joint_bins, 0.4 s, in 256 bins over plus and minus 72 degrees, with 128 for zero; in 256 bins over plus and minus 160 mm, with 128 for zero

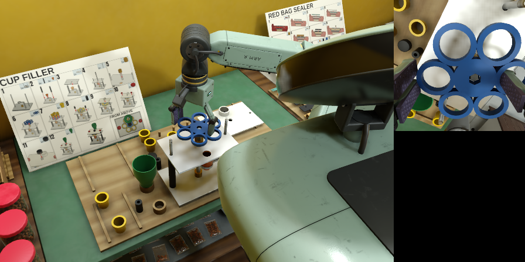R joints 58 114 -65 118 -57 98 -60, 588 59 224, 1 0 -100, -80 -60 -1, 94. Torso joints 618. Base. Camera -91 338 864, 68 -29 -67, -38 -93 2

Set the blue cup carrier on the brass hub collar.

128 124 123 133 123 123 129 194 128 128 128 128
